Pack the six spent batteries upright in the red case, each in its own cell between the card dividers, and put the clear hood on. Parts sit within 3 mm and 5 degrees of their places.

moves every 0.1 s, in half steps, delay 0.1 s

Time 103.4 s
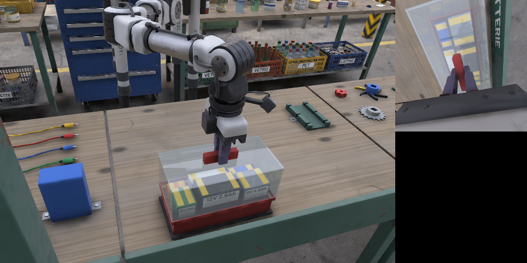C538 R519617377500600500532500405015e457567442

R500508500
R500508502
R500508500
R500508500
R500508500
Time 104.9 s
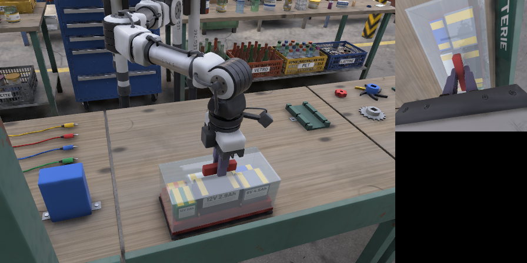C538 R519626377500600500532500405015e456571442

hold
hold
hold
R500502500500500500514
hold
hold
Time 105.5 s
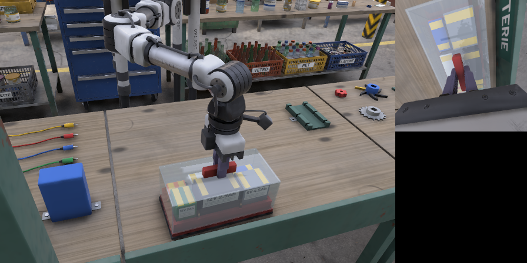C538 R519627377500600499532499405017e456572442

hold
hold
hold
R500482500500500500530
R500454500
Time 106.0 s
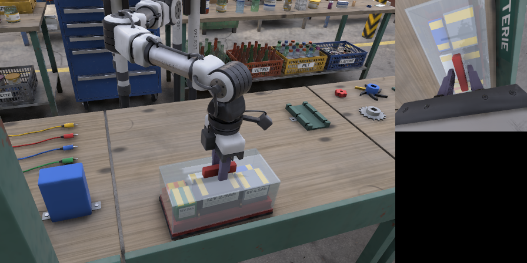C538 R519627377500600500532500405036e456572442

R500418500
R500388500e511444506
R500388500e515440506
R500410500
R500448500
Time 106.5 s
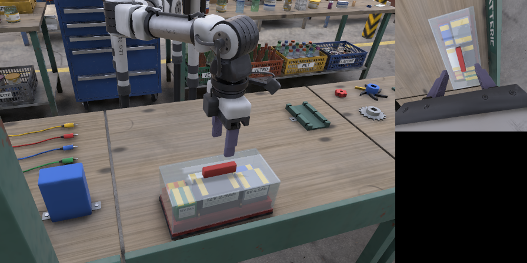C538 R519602377501600499532499405059e459559443

hold
R500496500
hold
hold
hold
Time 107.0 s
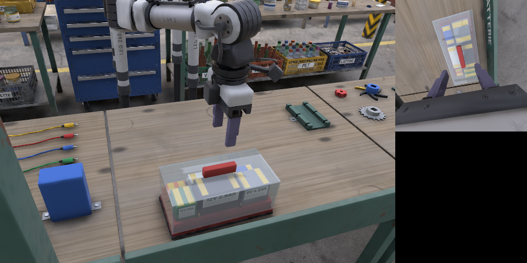C538 R519600377500600500532500405059e459558443

hold
hold
hold
hold
hold
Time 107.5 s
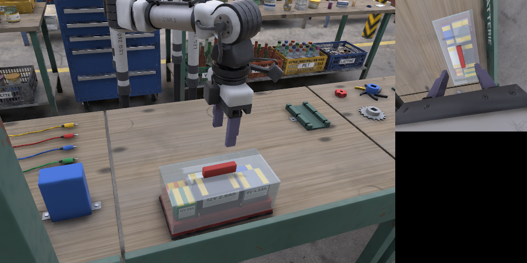C538 R519600377500600500532500405059e459558443

done
